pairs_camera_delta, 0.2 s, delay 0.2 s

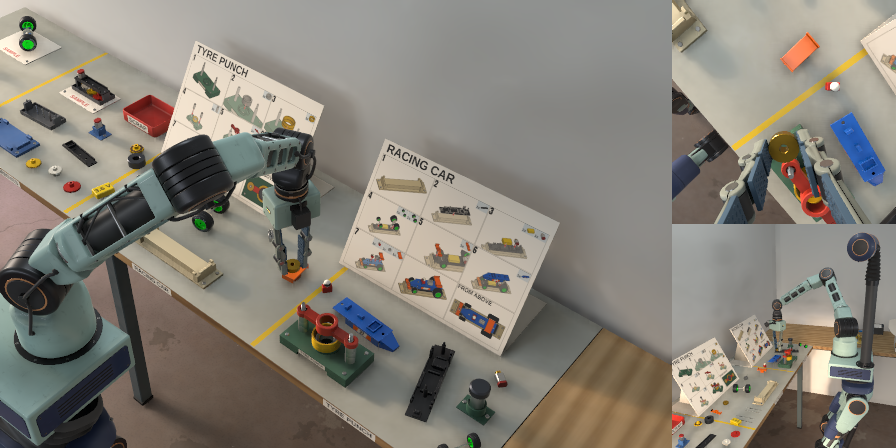R -87 72 1789, -2 74 67, 88 -30 36, 31. Base. Camera 1414, 2 -74 -67

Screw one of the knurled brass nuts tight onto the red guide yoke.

position x=+65 y=+54 z=-55 rotation rx=-0.2 ry=-3.8 rz=-3.6 grip=-11 | base forward=+0 left=+0 turn_left=+0.0
